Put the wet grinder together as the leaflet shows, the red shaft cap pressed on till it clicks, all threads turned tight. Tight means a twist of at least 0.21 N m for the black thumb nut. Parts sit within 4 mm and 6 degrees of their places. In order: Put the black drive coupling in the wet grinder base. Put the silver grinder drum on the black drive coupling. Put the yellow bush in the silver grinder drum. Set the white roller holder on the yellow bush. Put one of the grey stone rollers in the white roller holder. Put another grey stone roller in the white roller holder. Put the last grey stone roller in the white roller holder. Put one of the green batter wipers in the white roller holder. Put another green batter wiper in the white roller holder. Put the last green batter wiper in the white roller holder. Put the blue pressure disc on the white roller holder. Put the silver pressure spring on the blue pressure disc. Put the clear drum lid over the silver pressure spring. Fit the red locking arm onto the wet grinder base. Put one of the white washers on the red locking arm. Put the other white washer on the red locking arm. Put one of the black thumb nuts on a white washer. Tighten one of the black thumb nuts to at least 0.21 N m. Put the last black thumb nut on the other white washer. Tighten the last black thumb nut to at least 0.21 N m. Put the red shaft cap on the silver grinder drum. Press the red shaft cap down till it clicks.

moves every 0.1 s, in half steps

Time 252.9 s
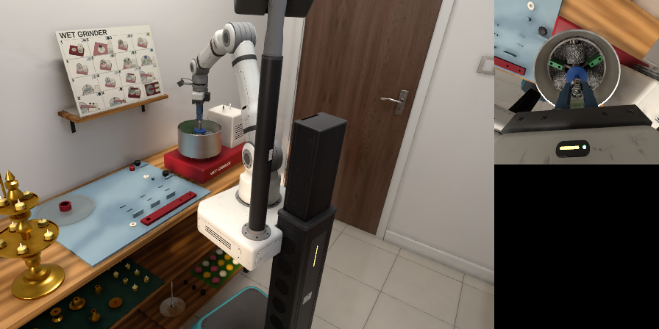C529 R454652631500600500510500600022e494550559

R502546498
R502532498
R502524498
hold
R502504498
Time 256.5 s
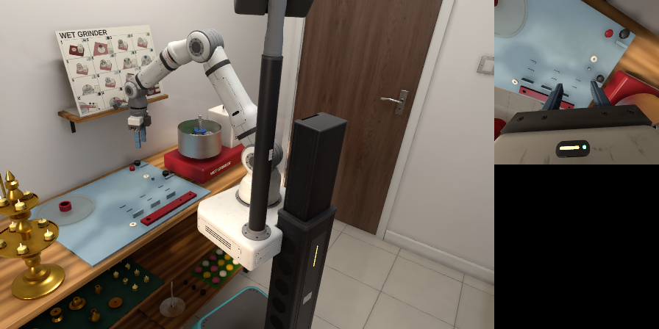C529 R397665580500600500509500600053e467555544

R422544426
R422546426
R422546426500500500505
R421544427
R421544427
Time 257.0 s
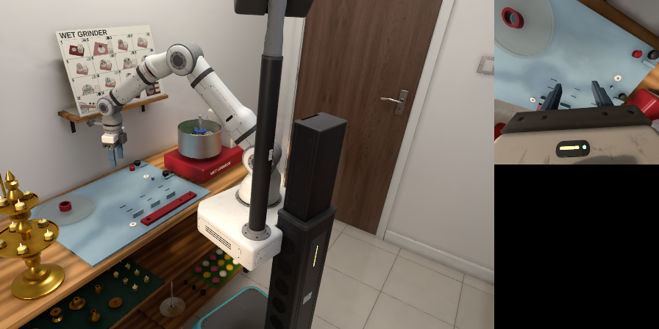C529 R377676562501600501509499600058e452565538

R421544427
R421546427
R421546427
R419546429
R419544431
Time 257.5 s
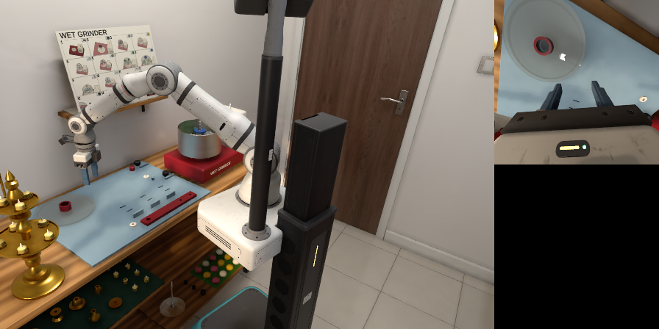C529 R357688544501600501509499600058e437580530

R418546433
R421544438
R428542445
R444532458
R460524471
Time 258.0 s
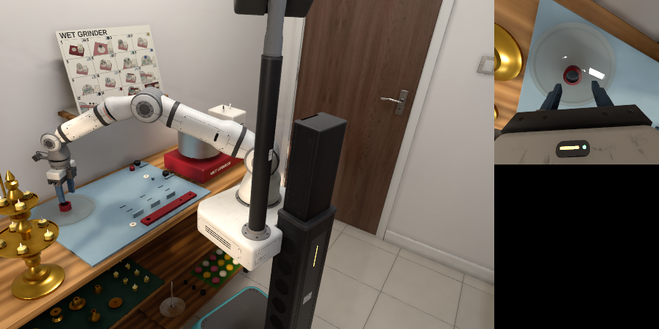C529 R340698530501600501509499600058e425600523

R478510484
R493504495
hold
hold
hold
R500512502
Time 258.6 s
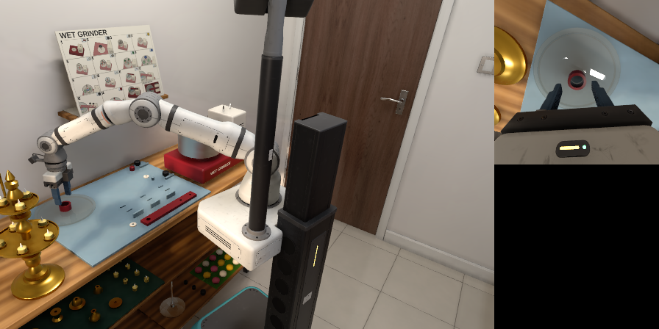C529 R338699529500600501509499600058e423604522

R500526502
R500540500
R500540500
R502536500
R502528500
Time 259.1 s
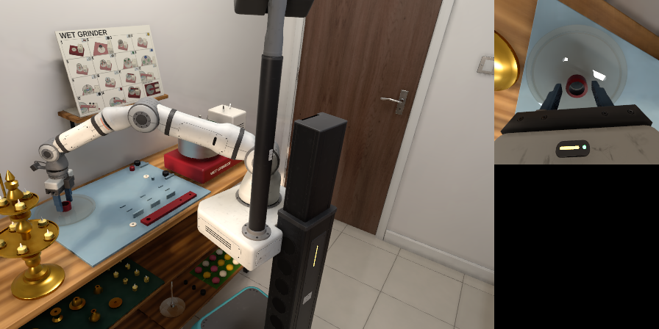C529 R338707529500600501509499600058e422609522

R500514500
R500504500
hold
R502500500500500500460
R500500500500500500460
R500500500500500500460
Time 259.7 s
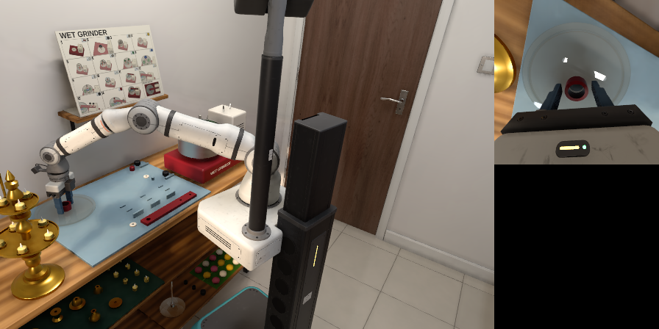C529 R338709529500600501509499600058e421610522

hold
R500500500500500500460
R500498500500500500460
hold
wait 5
R502470500
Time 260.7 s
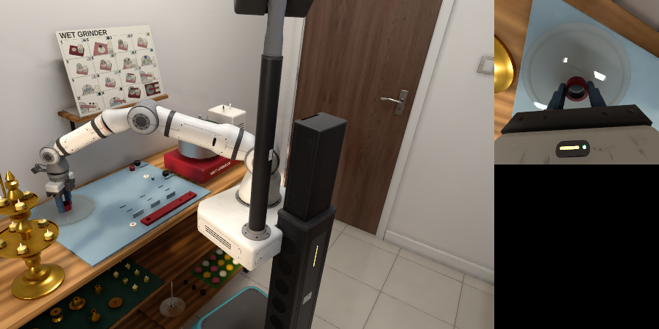C529 R338709529500600501509499600041e421610522

R507442505
R525414519
R545408532
R561412545
R572422553
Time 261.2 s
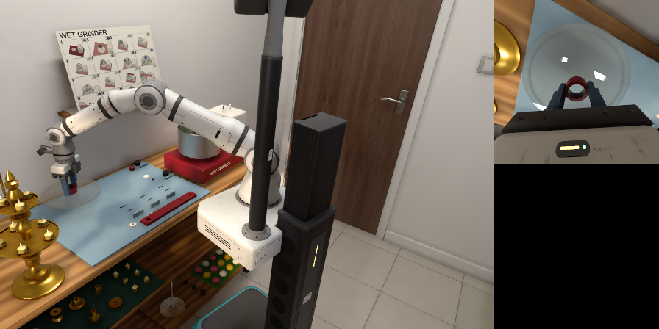C529 R346691535500600500509500600041e429591525

R579434562
R582438565
R581442569
R581444569
R581446571
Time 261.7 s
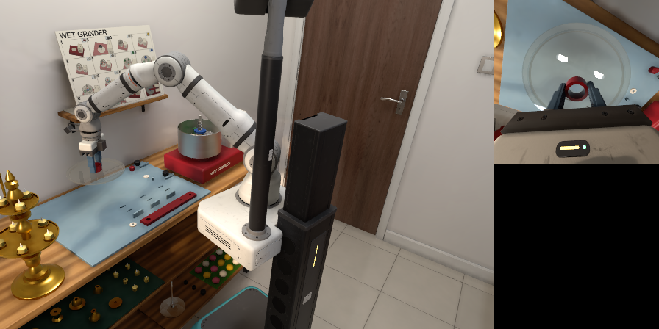C529 R366676551500600500509500600041e444571532

R583448571
R583448571
R581450573
R581450573
R581450573500500498500
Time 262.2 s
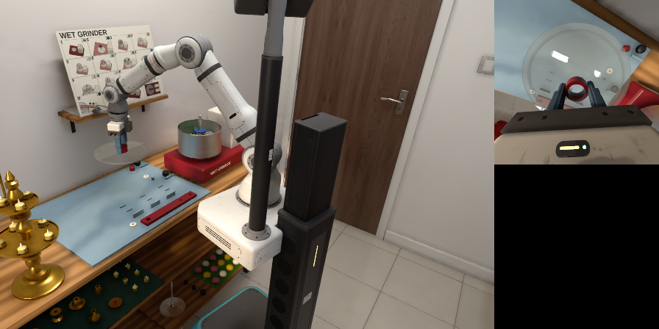C529 R386663569500600500509500600041e460558539

R583450573
R582452575
R582454575
R580454575
R580454575
